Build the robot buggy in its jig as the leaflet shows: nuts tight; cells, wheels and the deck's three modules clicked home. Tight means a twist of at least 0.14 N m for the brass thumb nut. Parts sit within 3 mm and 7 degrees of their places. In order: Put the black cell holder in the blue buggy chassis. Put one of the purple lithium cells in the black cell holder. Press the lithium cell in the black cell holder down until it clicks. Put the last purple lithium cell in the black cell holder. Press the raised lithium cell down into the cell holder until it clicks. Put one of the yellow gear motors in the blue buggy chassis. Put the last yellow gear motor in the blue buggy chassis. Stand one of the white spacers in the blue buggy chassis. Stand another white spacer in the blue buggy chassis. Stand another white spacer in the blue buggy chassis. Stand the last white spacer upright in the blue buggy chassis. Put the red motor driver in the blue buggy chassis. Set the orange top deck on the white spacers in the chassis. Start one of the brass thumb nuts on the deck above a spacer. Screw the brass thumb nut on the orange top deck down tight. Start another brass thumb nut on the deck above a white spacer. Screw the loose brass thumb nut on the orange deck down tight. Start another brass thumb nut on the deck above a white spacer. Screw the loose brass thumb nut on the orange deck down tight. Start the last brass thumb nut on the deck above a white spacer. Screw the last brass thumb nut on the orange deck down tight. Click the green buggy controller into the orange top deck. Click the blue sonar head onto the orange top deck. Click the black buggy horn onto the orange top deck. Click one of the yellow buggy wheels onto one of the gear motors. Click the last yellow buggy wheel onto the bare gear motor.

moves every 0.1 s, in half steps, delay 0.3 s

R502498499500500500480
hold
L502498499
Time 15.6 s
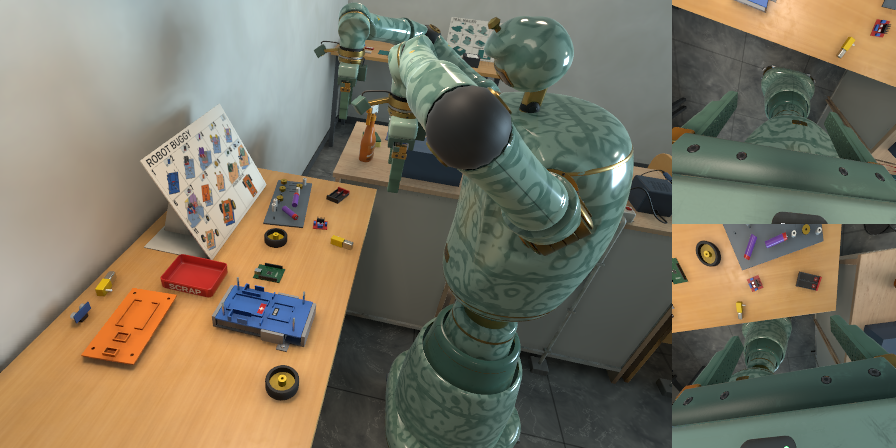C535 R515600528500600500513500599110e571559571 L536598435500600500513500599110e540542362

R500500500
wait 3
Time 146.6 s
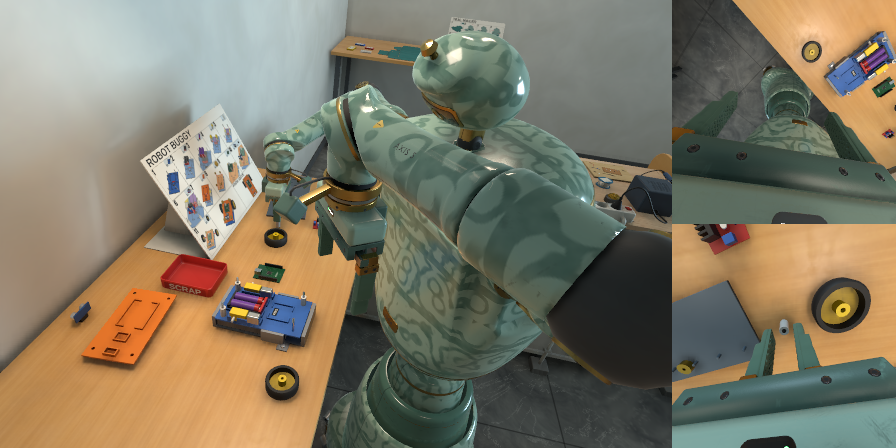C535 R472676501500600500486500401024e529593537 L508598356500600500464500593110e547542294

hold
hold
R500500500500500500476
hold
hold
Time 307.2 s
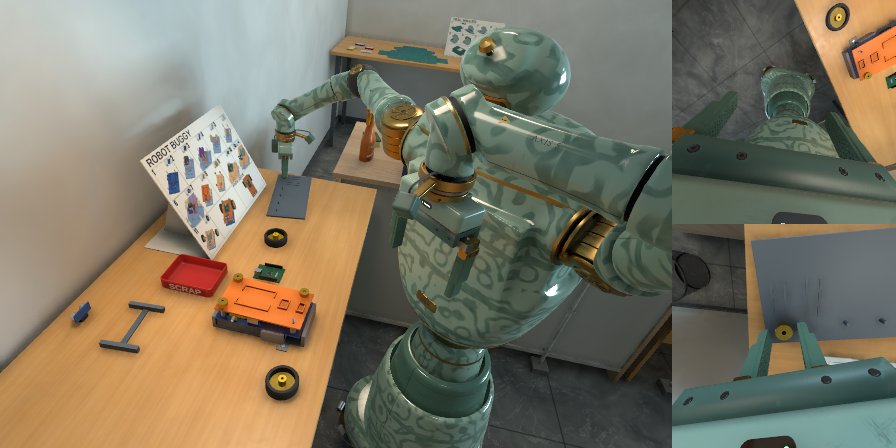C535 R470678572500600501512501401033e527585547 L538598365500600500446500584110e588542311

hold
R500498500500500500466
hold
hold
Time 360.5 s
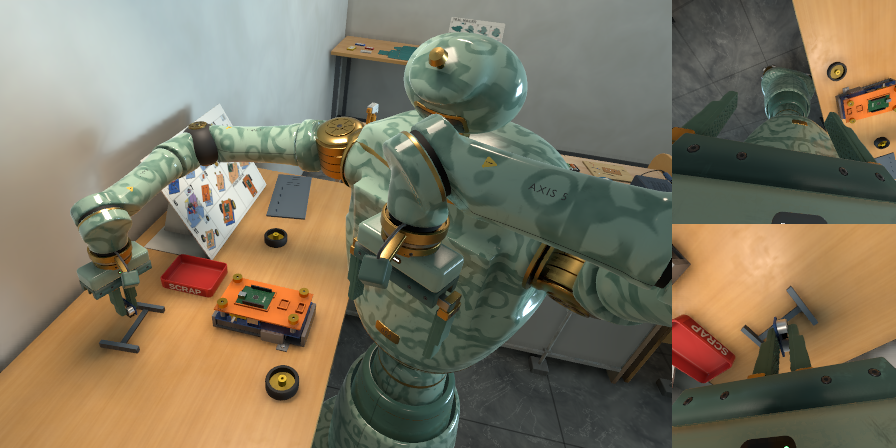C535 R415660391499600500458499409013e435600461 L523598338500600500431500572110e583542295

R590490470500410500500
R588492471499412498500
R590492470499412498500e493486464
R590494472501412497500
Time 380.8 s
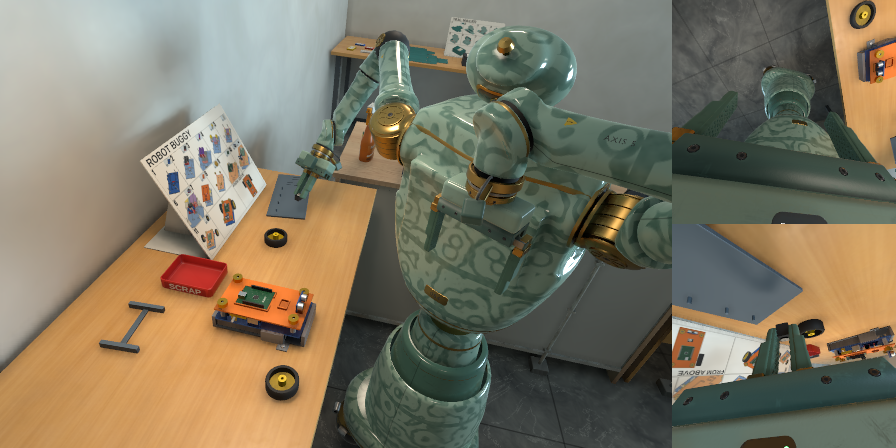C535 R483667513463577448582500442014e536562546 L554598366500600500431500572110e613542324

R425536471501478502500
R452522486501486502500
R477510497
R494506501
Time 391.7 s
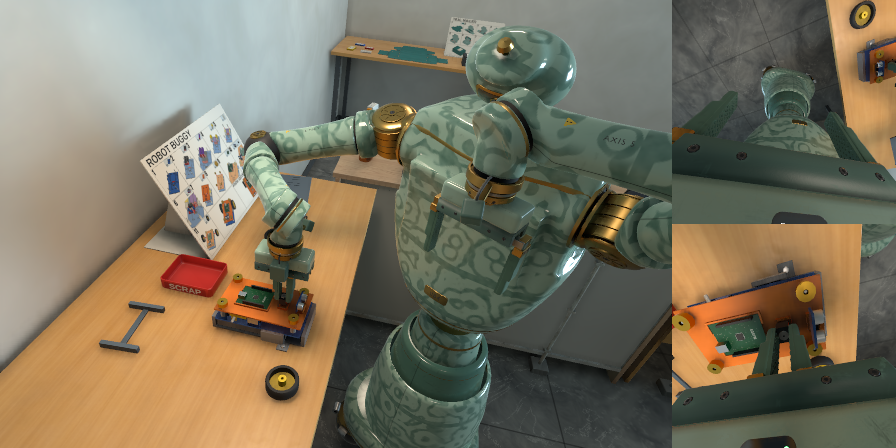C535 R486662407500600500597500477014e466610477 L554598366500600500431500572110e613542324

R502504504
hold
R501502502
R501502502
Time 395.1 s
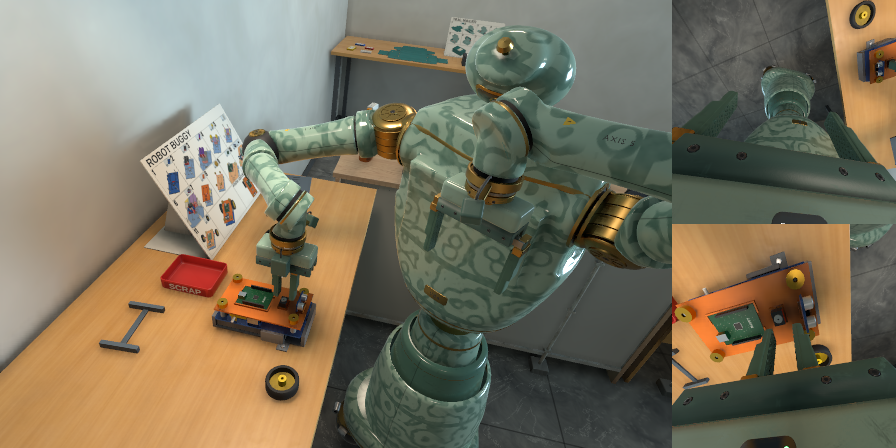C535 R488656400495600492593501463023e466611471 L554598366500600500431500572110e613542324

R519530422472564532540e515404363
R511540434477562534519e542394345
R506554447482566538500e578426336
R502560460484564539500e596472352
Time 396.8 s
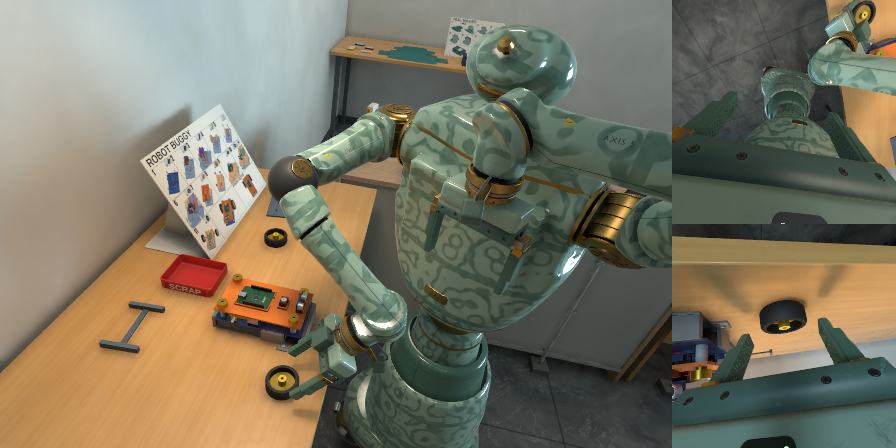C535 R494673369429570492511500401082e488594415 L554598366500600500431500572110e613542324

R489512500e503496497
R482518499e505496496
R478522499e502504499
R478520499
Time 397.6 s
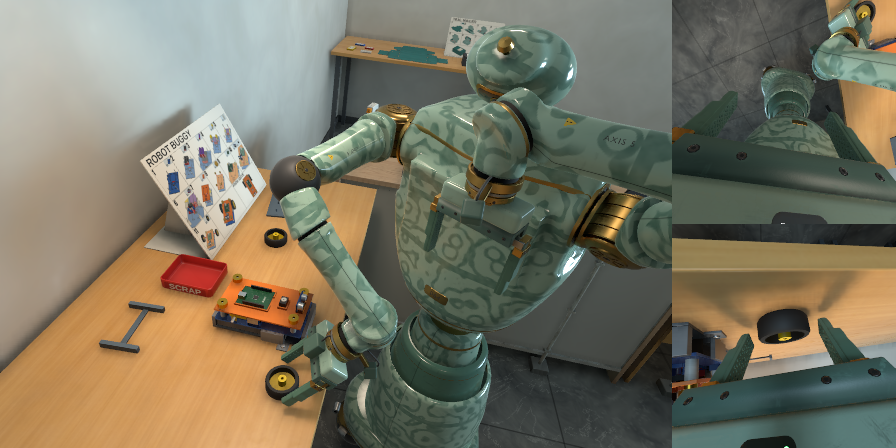C535 R489679369430571492511500401082e489594415 L554598366500600500431500572110e613542324

hold
R500500500500500500460
R500500500500500500460
R501498502500500500460
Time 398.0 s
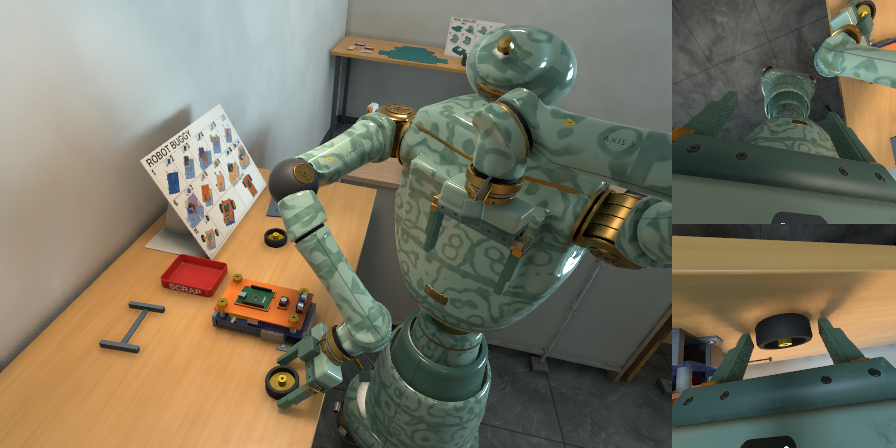C535 R488680369430571492511500401082e488595415 L554598366500600500431500572110e613542324

R501498502500500500490
R500498500500500500490
R500500500500500500490
hold
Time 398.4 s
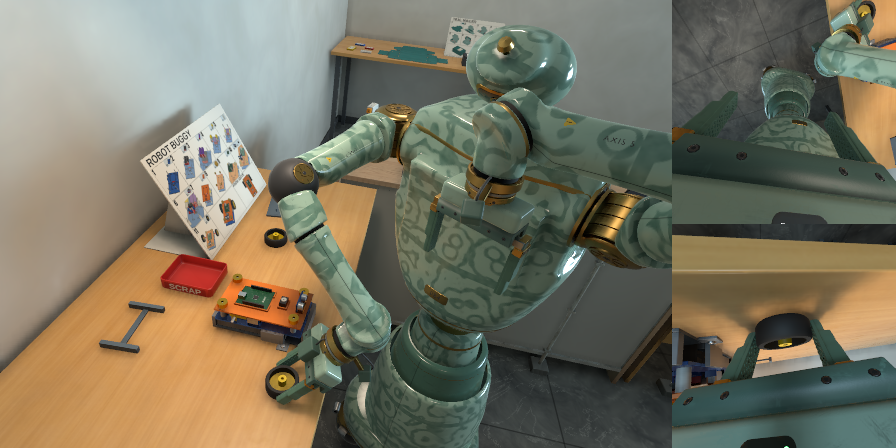C535 R488680369430571492511500401063e488595415 L554598366500600500431500572110e613542324

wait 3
R502492499
R498484501500502500500
R487474506501508491500
R474470511501518478500
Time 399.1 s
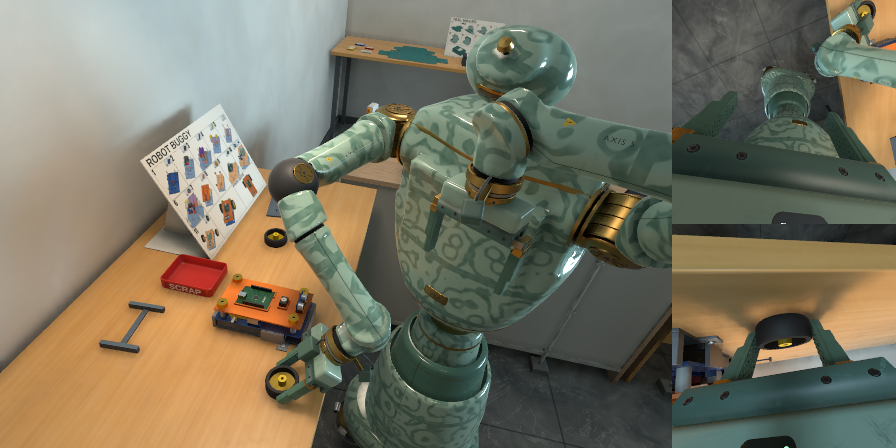C535 R488680369430571492511500401063e488595415 L554598366500600500431500572110e613542324

R461474517500534459500
R454482520495546443500
R450486519490554437500
R451488517486554436500
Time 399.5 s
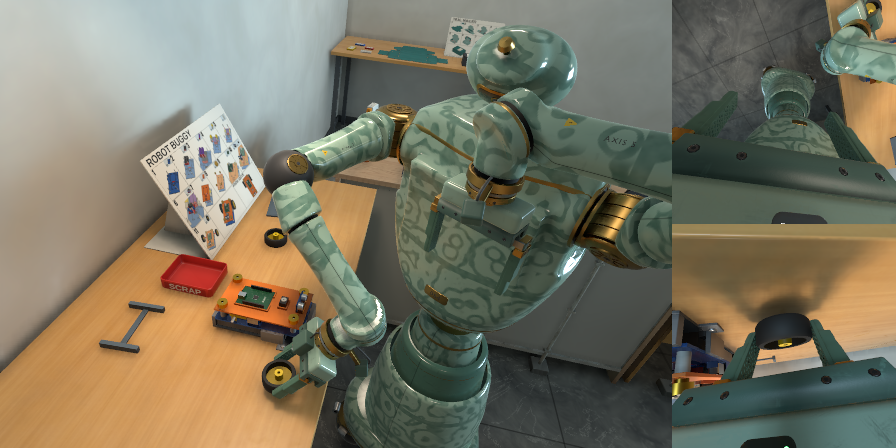C535 R485675370438578499502500400063e481592422 L554598366500600500431500572110e613542324

R452488514478552438500
R450490510470554441500
R447492508465554443500
R446494506462554447500
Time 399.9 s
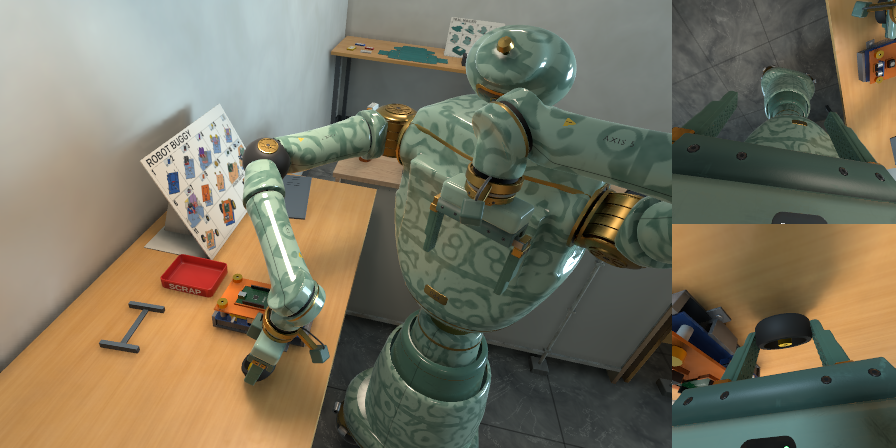C535 R474672374480598508464500407063e470597440 L554598366500600500431500572110e613542324

R442498503455554452500
R442502501451554458500
R445508499449552463500
R452514499450548469500
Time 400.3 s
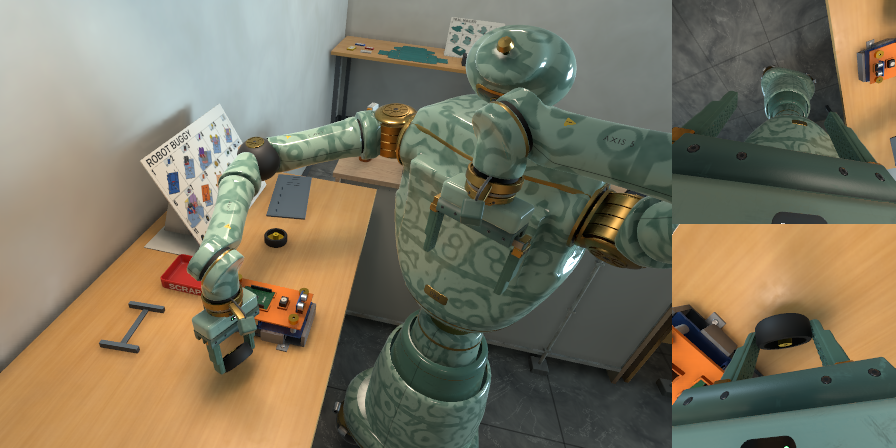C535 R463670375519596482431500428063e466606458 L554598366500600500431500572110e613542324

R464518498461536480500
R480516498474524489500
R495514498487512495500
R504510498
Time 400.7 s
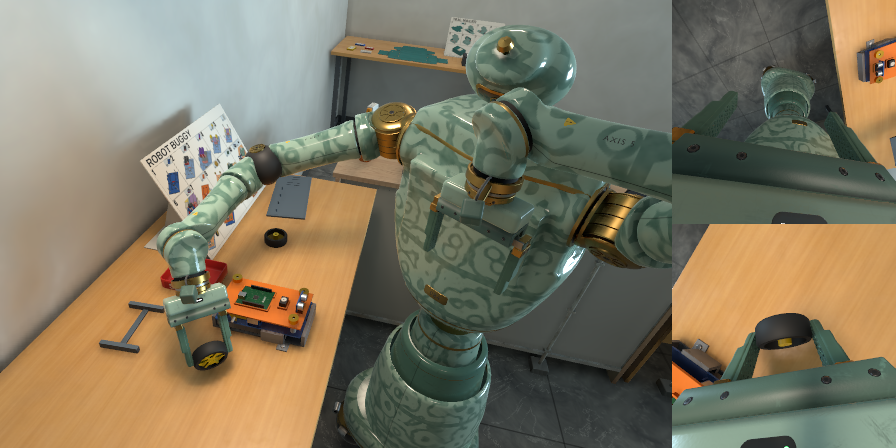C535 R452672375528577442410500457063e469618472 L554598366500600500431500572110e613542324

R504508498
hold
hold
hold
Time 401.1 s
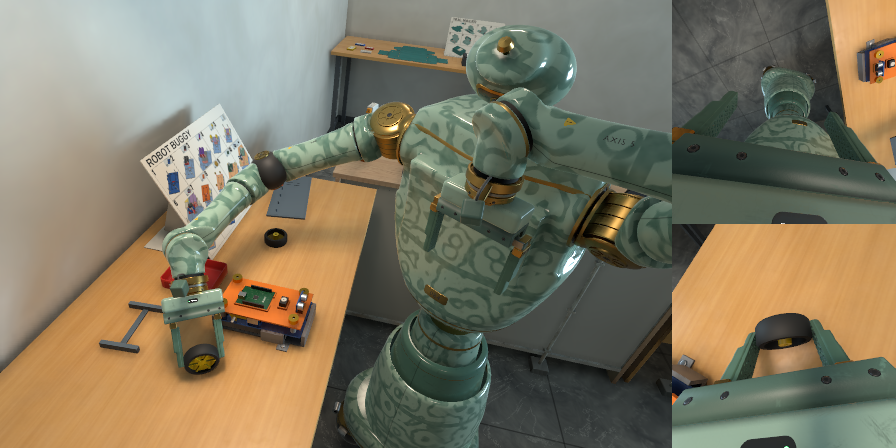C535 R450675374526570434407500464063e470621474 L554598366500600500431500572110e613542324

hold
R502502499500500500511
hold
hold
hold
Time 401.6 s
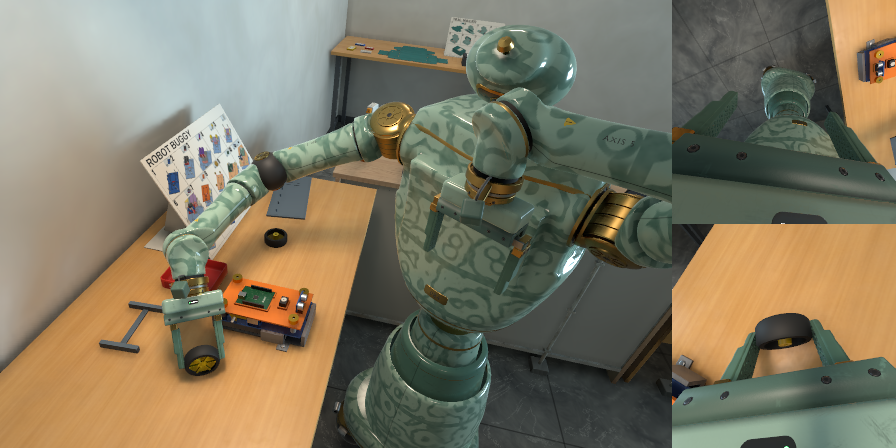C535 R450675374526570434407500464063e470621474 L554598366500600500431500572110e613542324

hold
R501500502508500503500
R500502500518500507500
R502504499532498513500
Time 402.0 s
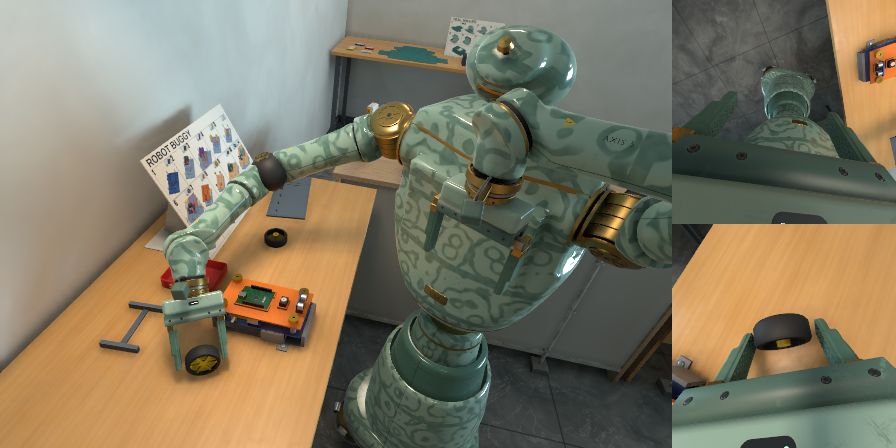C535 R450676374526571434407500464074e470621473 L554598366500600500431500572110e613542324

R502508499545500518500
R500508500554500520500
R498508501560500522500
R499506503560500522500
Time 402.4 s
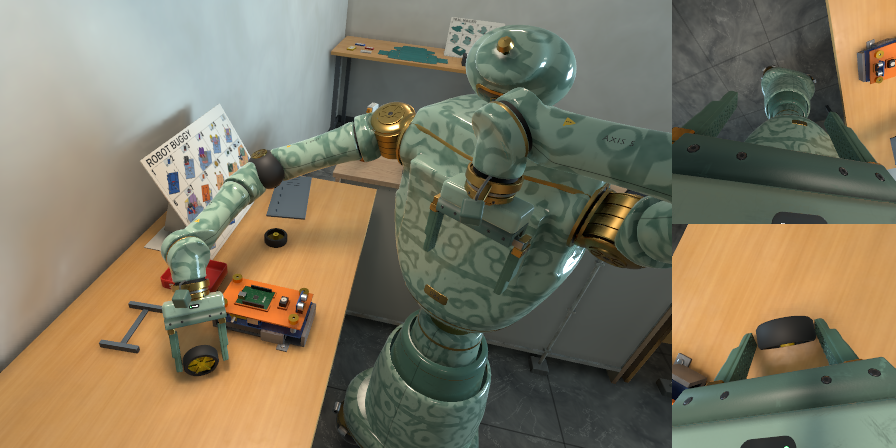C535 R451677374518587454407500464074e468616467 L554598366500600500431500572110e613542324

R499504503553502523500
R499500503540502518500
R501498502526500511500
R501498502513500505500
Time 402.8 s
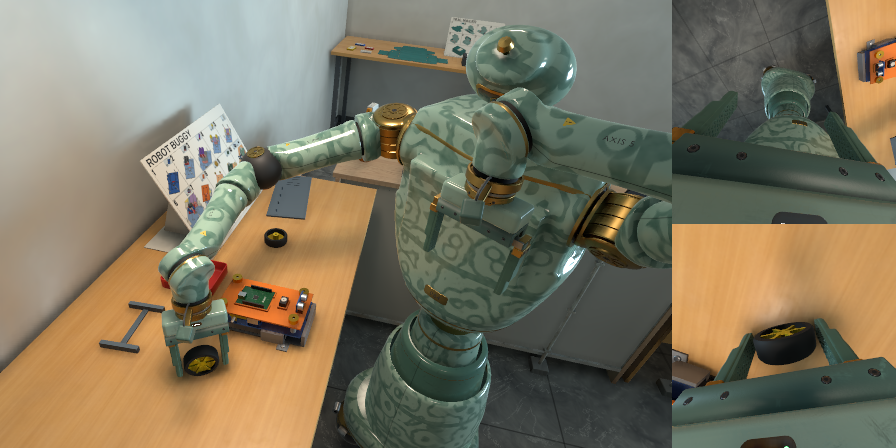C535 R450679375505599488407500464074e469607449 L554598366500600500431500572110e613542324

R503500501505500502460
R501500502500500500460
R500500500500498500460
R500500500500498500490
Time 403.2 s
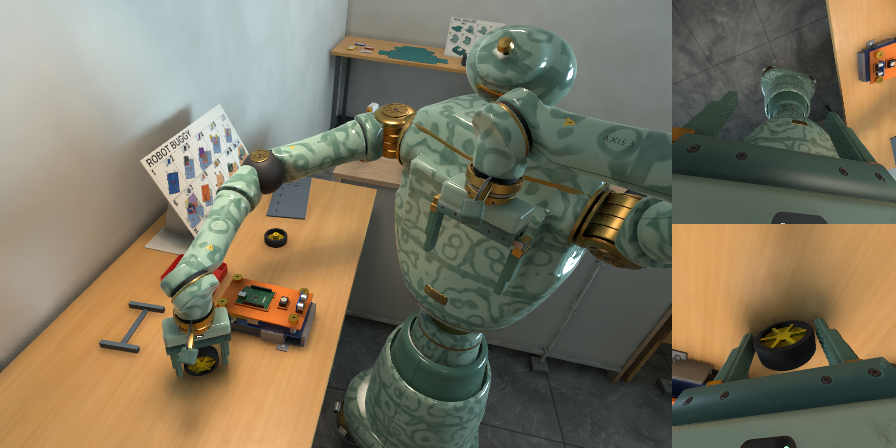C535 R450679375500600500407500464069e471605442 L554598366500600500431500572110e613542324

R502500499500500500490
R502500499500500500490
hold
hold
hold
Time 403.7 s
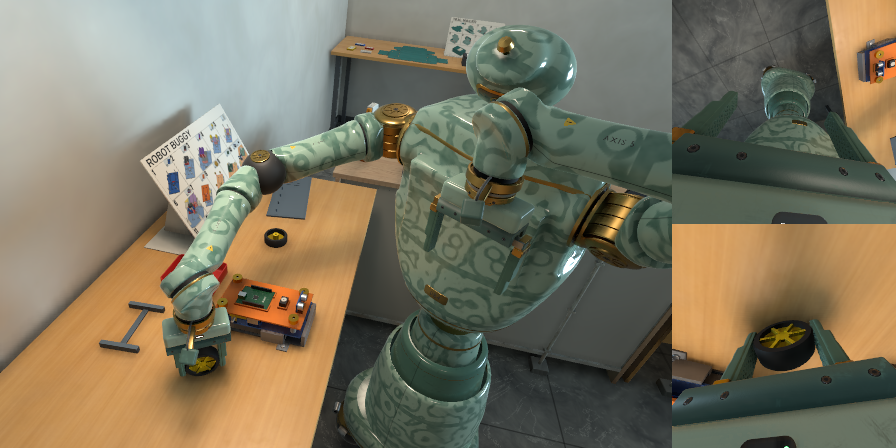C535 R450679375500600500407500464063e471605442 L554598366500600500431500572110e613542324

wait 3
R501492502
R502484504499504498500
R510472518499522498500
R521468534498542501500
R528480549498564501500
R532498554499574498500
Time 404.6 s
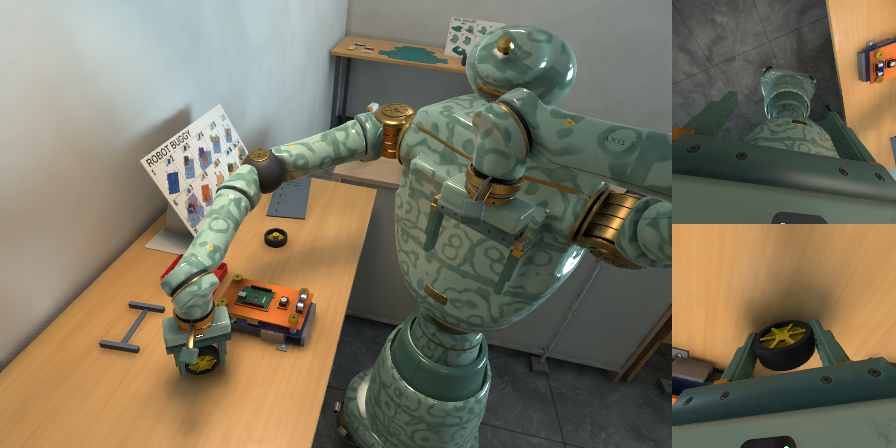C535 R451676376500600500405500470063e470604444 L554598366500600500431500572110e613542324

R525510544501562497500
R515512526502540499500
R507508512500520500500
hold
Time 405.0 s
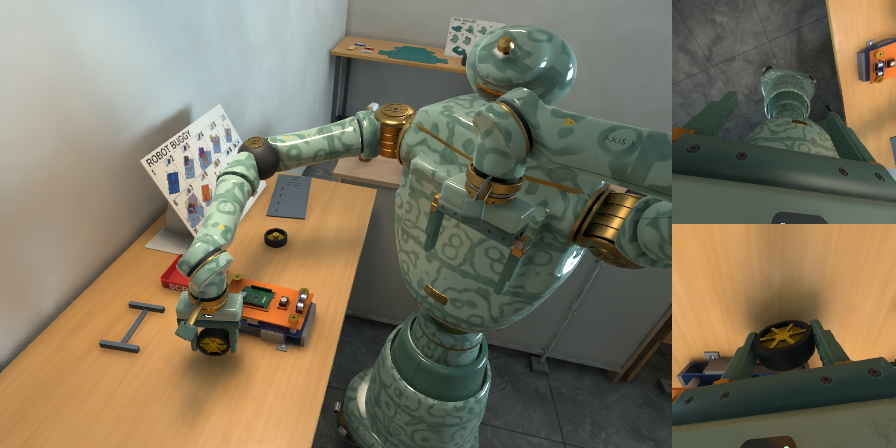C535 R456674385500600499401500511063e466604457 L554598366500600500431500572110e613542324

hold
hold
R503500501
R502500506
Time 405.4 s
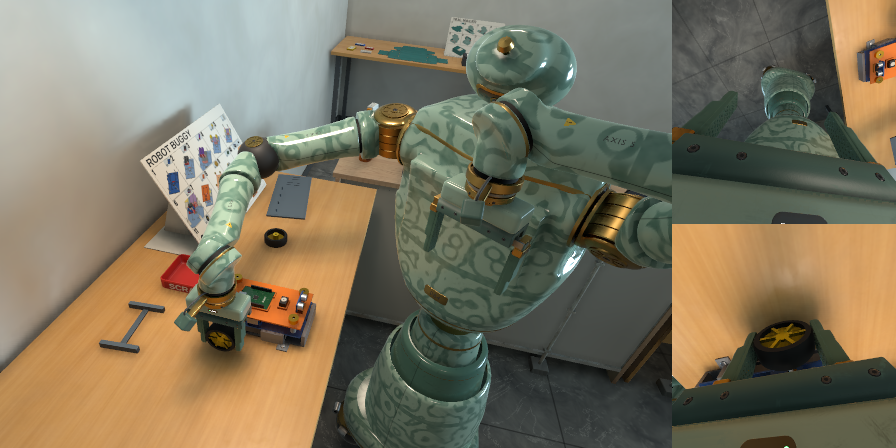C535 R457675387500600499403500524063e466605458 L554598366500600500431500572110e613542324

R504498509
R503498512
R504498514
R506498513
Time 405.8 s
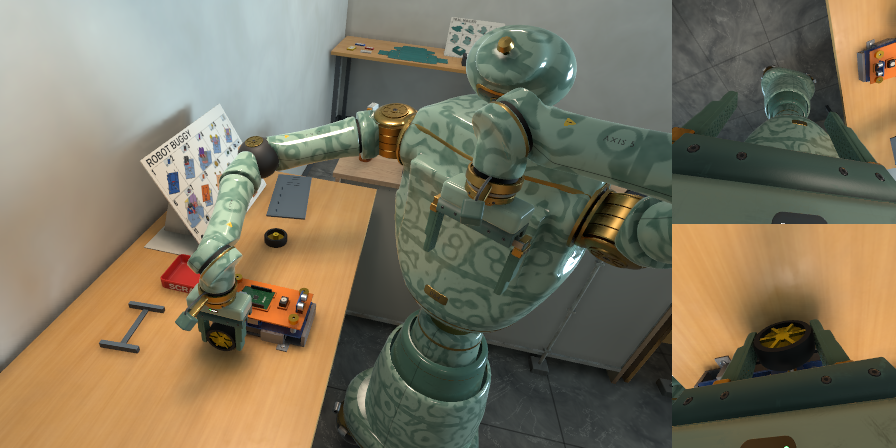C535 R458675388500600499403500523063e466605459 L554598366500600500431500572110e613542324

R505498511502500499500
R503498512
R503498512
R506498513
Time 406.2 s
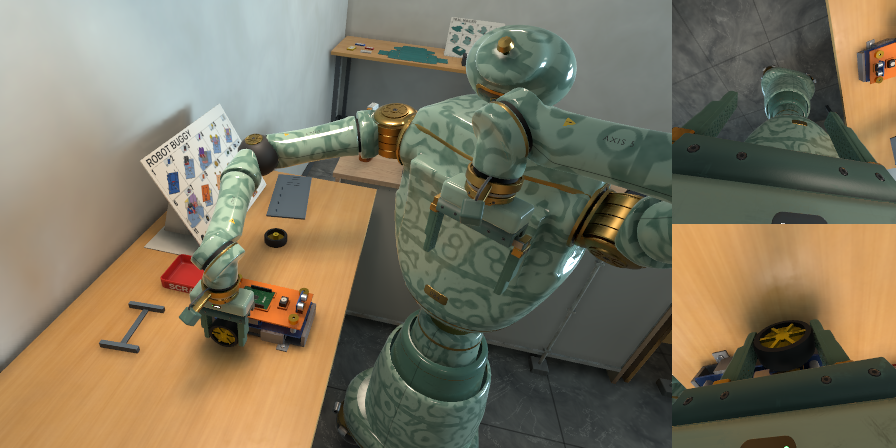C535 R458675391500600500403500523063e465605461 L554598366500600500431500572110e613542324

R505498511500498500500
R503498507
R501500506
hold
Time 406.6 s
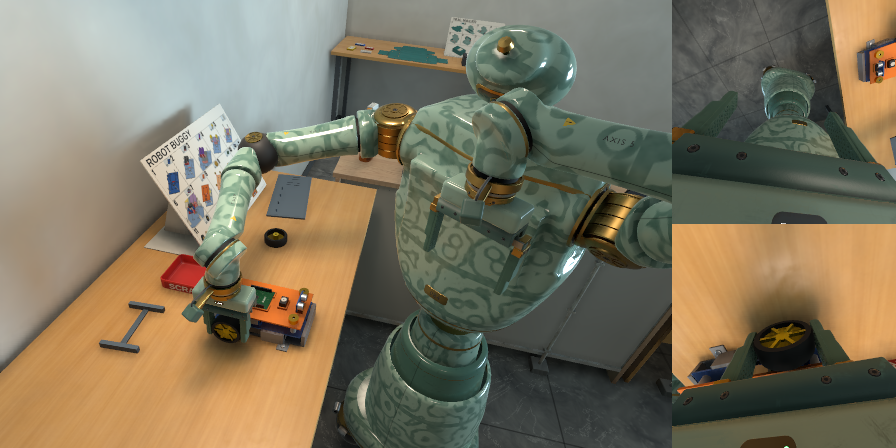C535 R459675393500600500403500523063e465605464 L554598366500600500431500572110e613542324

R502502504
R502500504
R502500504
R502498504
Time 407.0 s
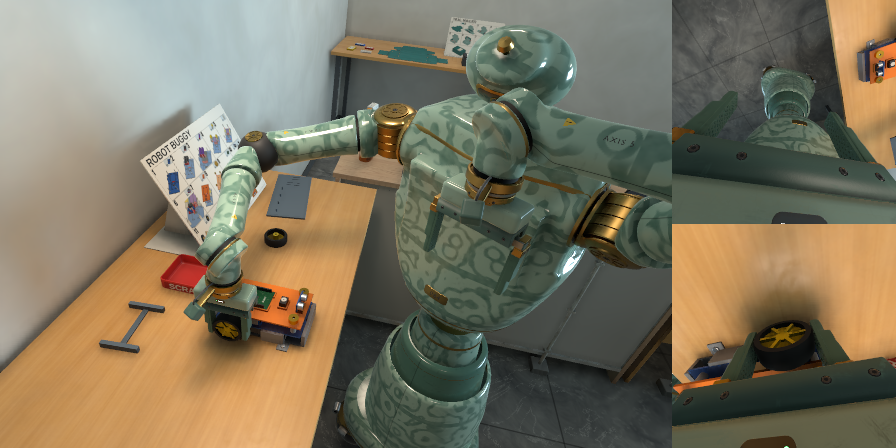C535 R459676394500600500403500522063e465605465 L554598366500600500431500572110e613542324

R502498506
R503498507
R501498508
R502498510
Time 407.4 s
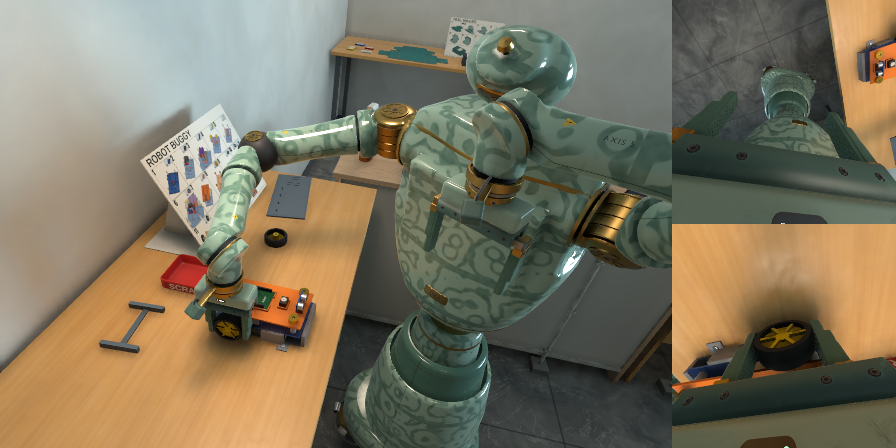C535 R459675394500600500403500522063e465605465 L554598366500600500431500572110e613542324

R502498510
R504500509
R506500513
R504500515
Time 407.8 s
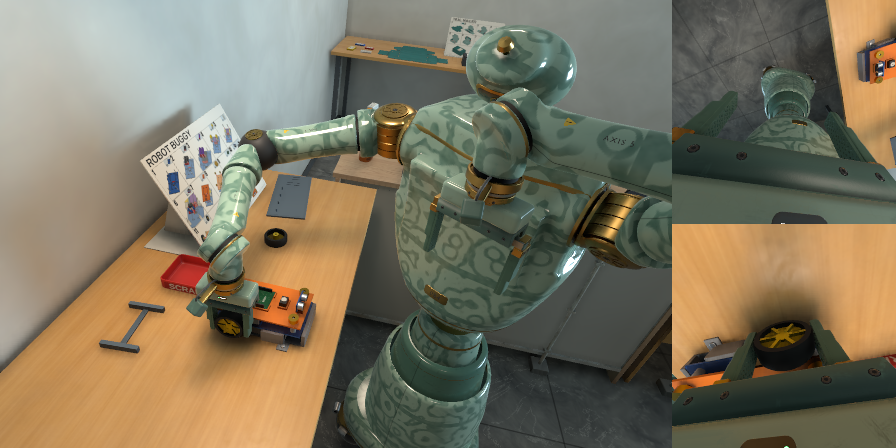C535 R460675396500600500403500522063e465605467 L554598366500600500431500572110e613542324

R506500519
R507500521
R508500523
R509502527
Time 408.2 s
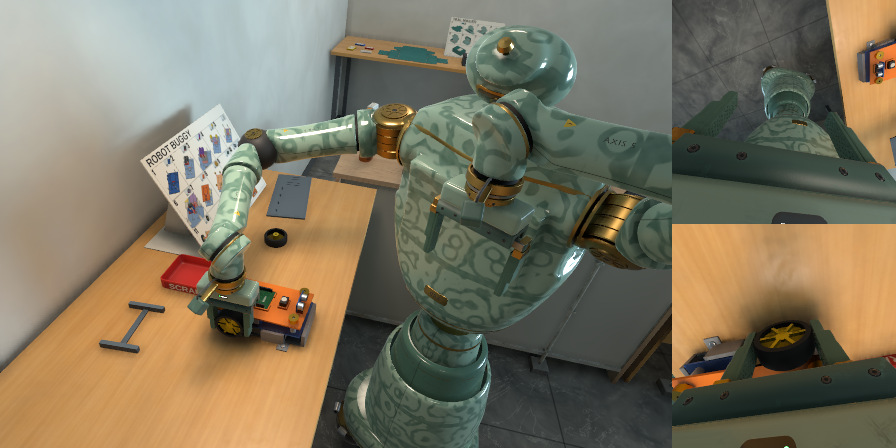C535 R460675396500600499402500522063e464605469 L554598365500600500430500572110e614542324

R509502531
R510502535
R512502538
R502496506500500500500 B500500500
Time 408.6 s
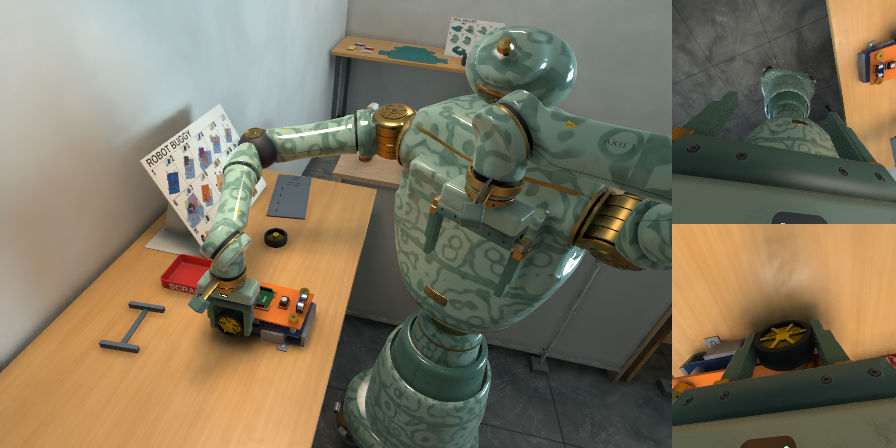C535 R460675396499600497402500522063e464605470 L553598365500600500430500572110e614542324

hold
hold
hold
hold
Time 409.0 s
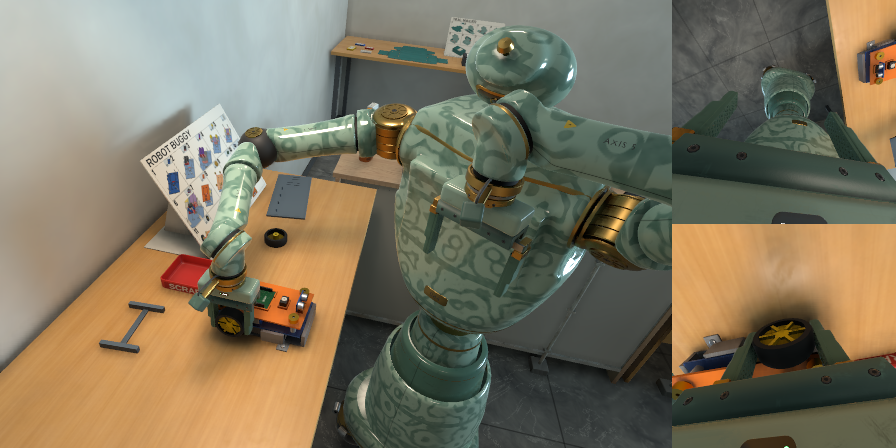C535 R460674397499600497402500522063e465605470 L554598366500600500431500572110e613542324

hold
R501498502 B500500500
hold
hold
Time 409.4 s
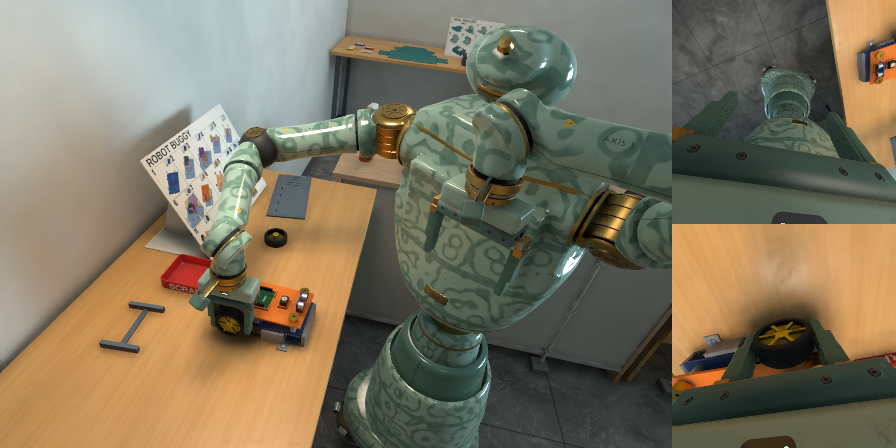C535 R460675397499600497402500522063e464605470 L554598366500600500431500572110e613542324

hold
hold
R501498502
hold
hold
hold
R500498500500500500513
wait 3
R503496501
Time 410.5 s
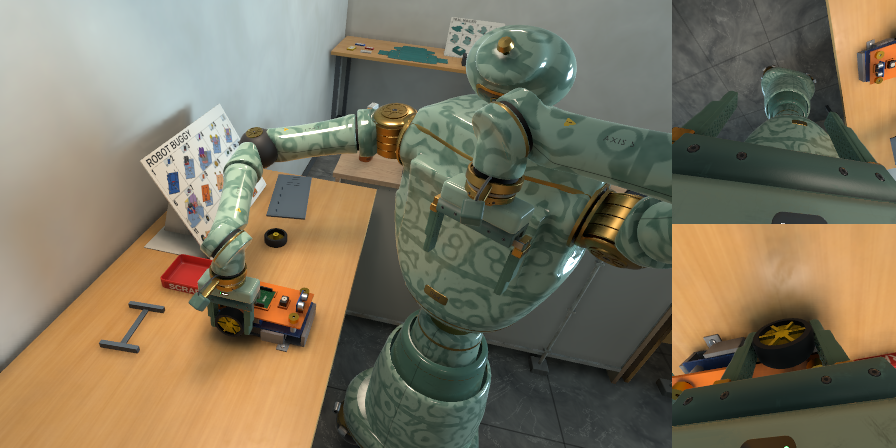C535 R460675397499600497402500522076e465605470 L554598366500600500431500572110e613542324

R503492503
R502480504
R501460502
R501438506
R502422519504506498500
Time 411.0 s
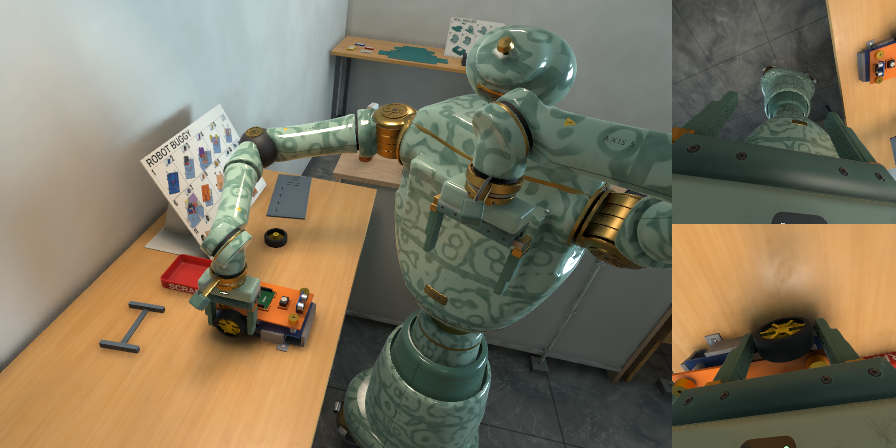C535 R460673397499600497402500522076e464604470 L554598366500600500431500572110e613542324

R504424544512514497500
R507448586521526493500
R508476621528538490500
R509498633530542485500
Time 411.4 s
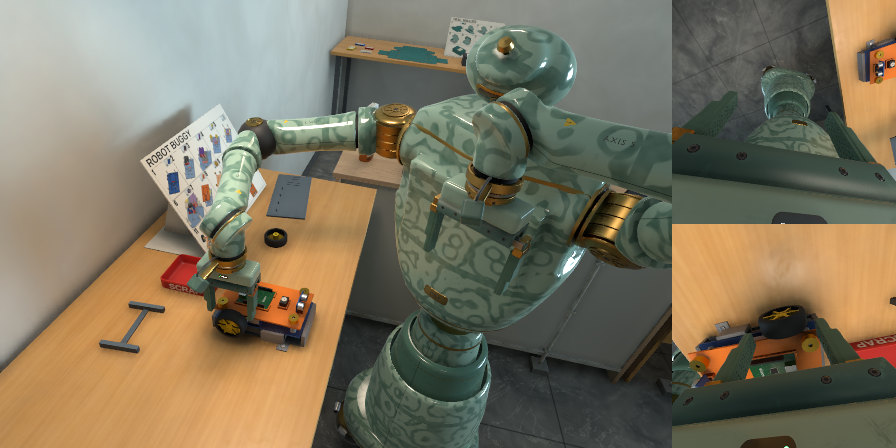C535 R460658401500600500404500526076e463597474 L554598366500600500431500572110e613542324

R509508633532542482505
R511516632531542480500
R514522633530542478500
R514524629527540477500
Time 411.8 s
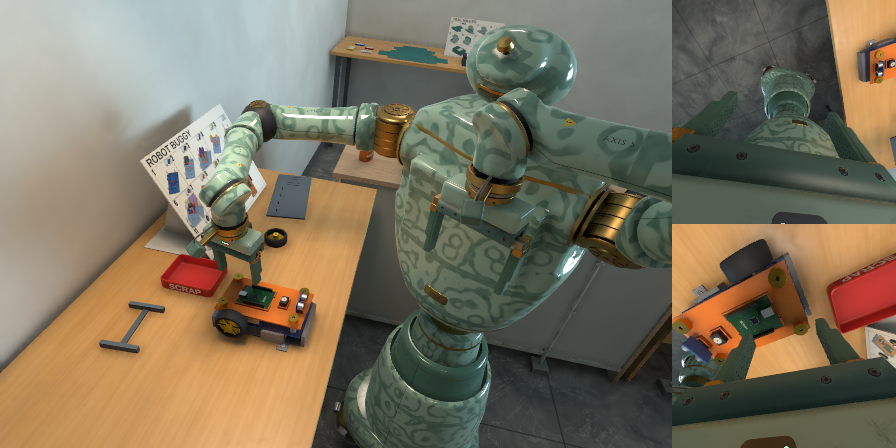C535 R461656423510598516413501549078e465594488 L554598366500600500431500572110e613542324

R513528627527542476500
R514532624524542475500
R515536622520542472500
R514538609517538473500
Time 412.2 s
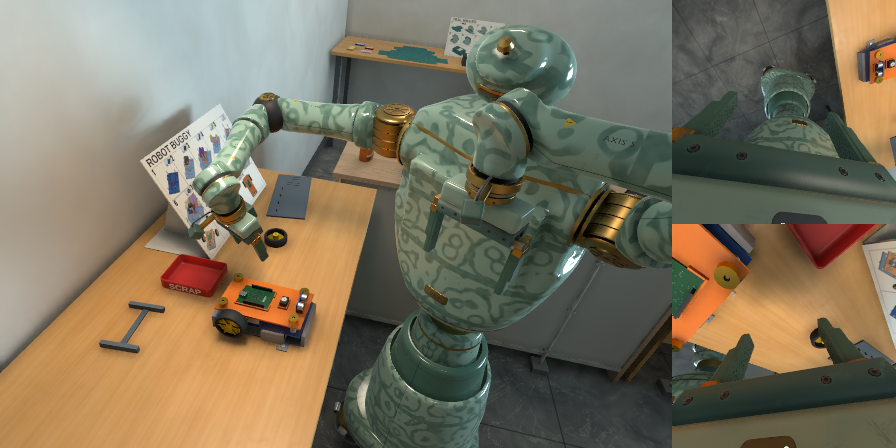C535 R464660450531591529431501572081e470594503 L554598366500600500431500572110e613542324

R511538591514534477500
R506532560510524483500
R504522535506514489500
R504510514
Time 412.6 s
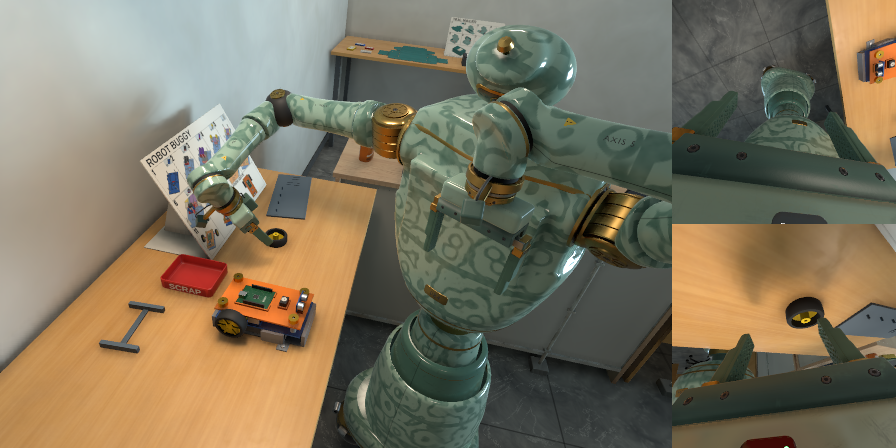C535 R467669476558577527457501590081e475596513 L554598366500600500431500572110e613542324

hold
hold
hold
R501502502502500499500
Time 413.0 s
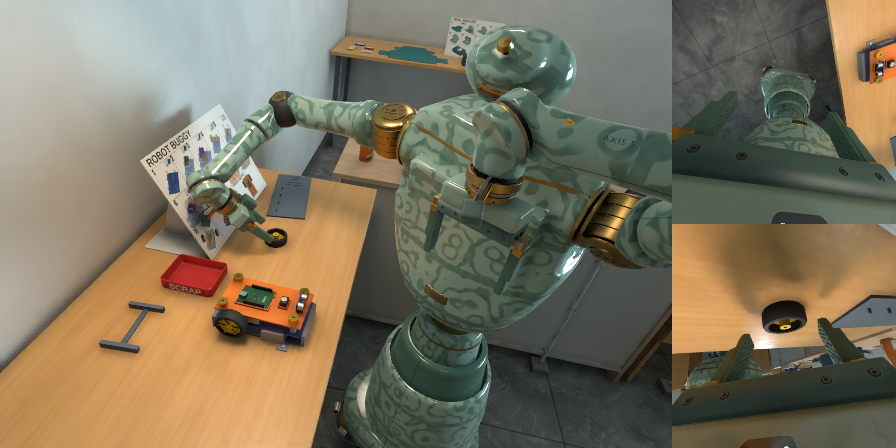C535 R467672480564573525463501593081e475597514 L554598366500600500431500572110e613542324

R503506503501500497500
R506508504501500497500
R510508502
R515512504
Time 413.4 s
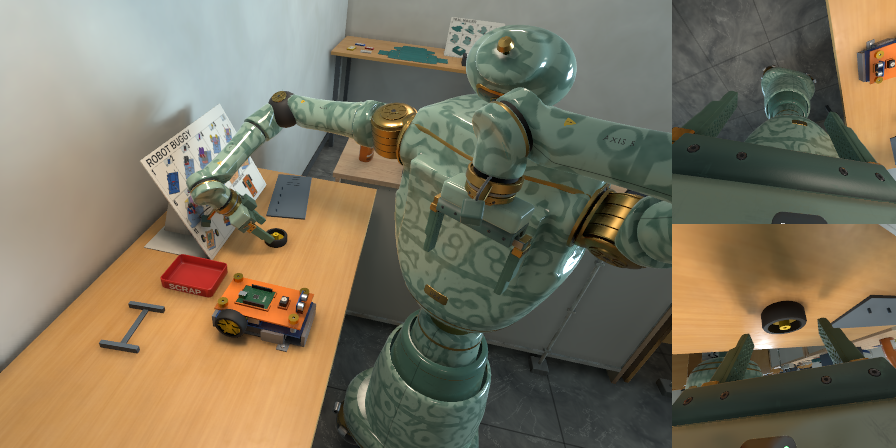C535 R468673481564572525463500593081e475597513 L554598366500600500431500572110e613542324

R518518507
R521522508
R521522508
R516516506
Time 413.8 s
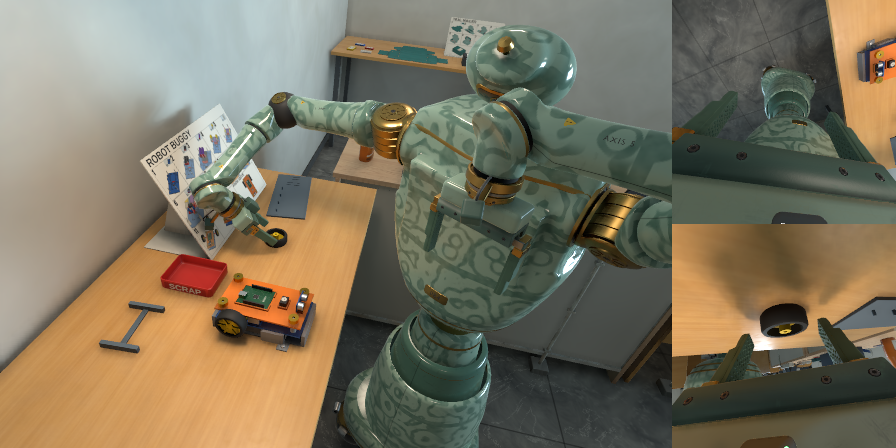C535 R470676481565572526463500593081e475598514 L554598366500600500431500572110e613542324

R509510505
R505504502
hold
hold
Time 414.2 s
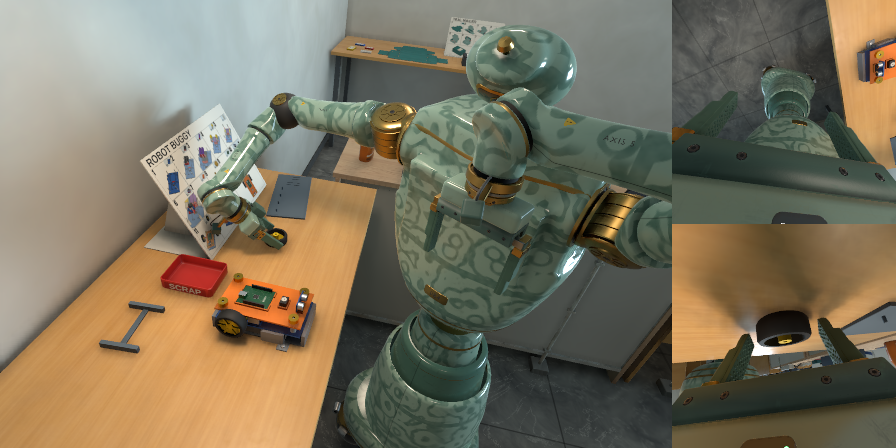C535 R473679483565572526463500593081e476598515 L554598366500600500431500572110e613542324

R500498500500500500460
R500498500500500500460
R500500500500500500460
R502500499500500500490
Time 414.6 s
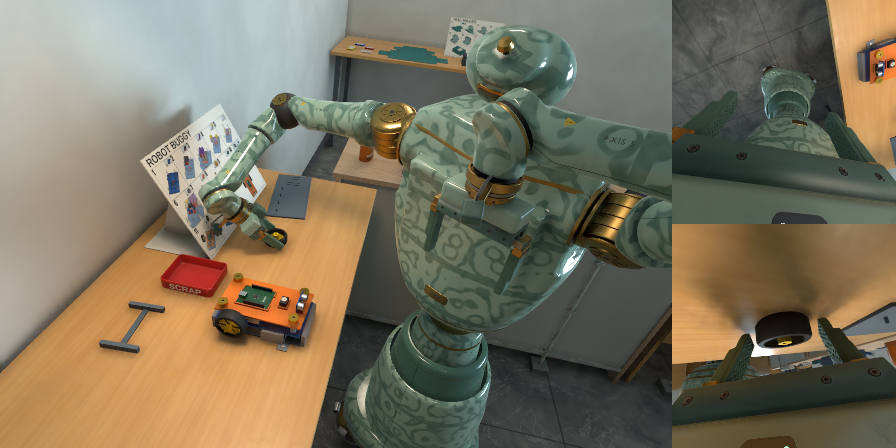C535 R474679483565572526463500593063e476598515 L554598366500600500431500572110e613542324

R502500499500500500490
R500500500500500500490
hold
hold
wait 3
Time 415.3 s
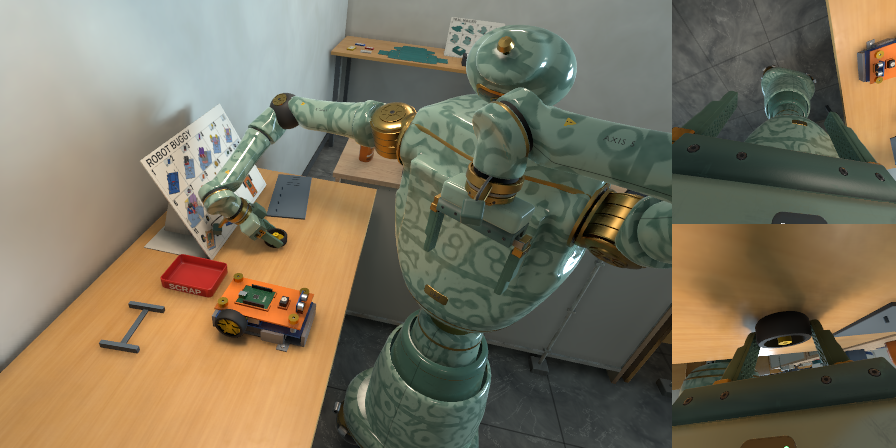C535 R474679483565572526463500593063e476598515 L554598366500600500431500572110e613542324

R501492502
R499482498499498503500
R493462488496490511500
R479448472491478519500
R459446444480460535500
R439452418470444546500
R428462398460438550500
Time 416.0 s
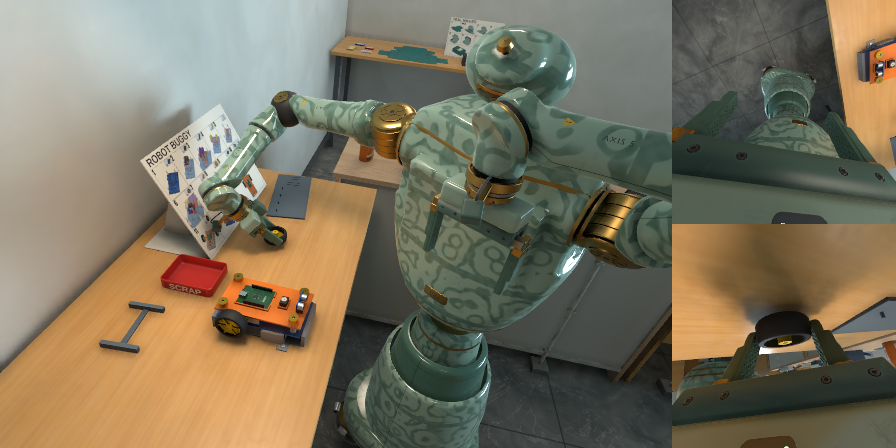C535 R472674481559576527458500591063e477595517 L554598366500600500431500572110e613542324

R427472390454436546500e489490485
R428480383447436540500e489490485
R429484380442436533500
R432492377437436527500
